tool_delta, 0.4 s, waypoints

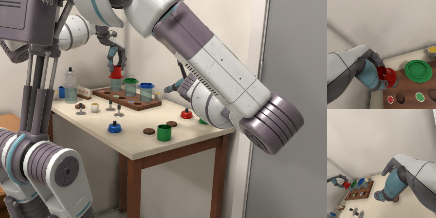R 68 410 1578, -58 38 72, 78 -1 63, 41, tips 21 16 154, 22 100 155, 8 55 93. L -221 443 2070, 0 100 0, -52 0 -86, 46, tips 22 -23 153, 34 -89 154, 9 -89 154. Base. Camera 581, 1 30 95, 100 -4 0

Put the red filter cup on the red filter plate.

R500500500500500500501t500500500i500500500m500500500 L499501504500500500485t501489498i500506499m500505498 B500500500
